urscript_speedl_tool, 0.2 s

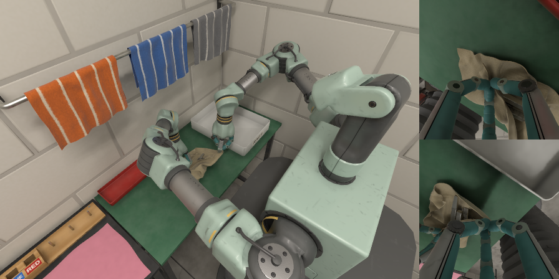R 31 720 645, -6 99 -8, 78 0 -63, 0, tips 0 -6 142, 1 4 139, -10 -2 142. L -141 779 573, 15 94 -31, -41 34 85, 0, tips 0 11 141, 5 -3 139, -6 -3 139. Base. Camera 1625, -2 72 70, 100 3 0

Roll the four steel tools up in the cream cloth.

speedl(in_tool([0.000, 0.000, 0.000, 0.00, 0.00, 0.00]), a=5) # right
rq_move(207) # right
set_thumb([0.000, 0.000, 0.000]) # right
set_index([0.000, 0.000, 0.000]) # right
set_middle([0.000, 0.000, 0.000]) # right
speedl(in_tool([-0.008, -0.008, 0.006, 0.00, 0.00, 0.00]), a=5) # left
rq_move(255) # left
set_thumb([0.000, -0.068, -0.031]) # left
set_index([-0.085, 0.048, -0.046]) # left
set_middle([0.085, 0.049, -0.041]) # left
set_base([0.000, 0.000, 0.00])
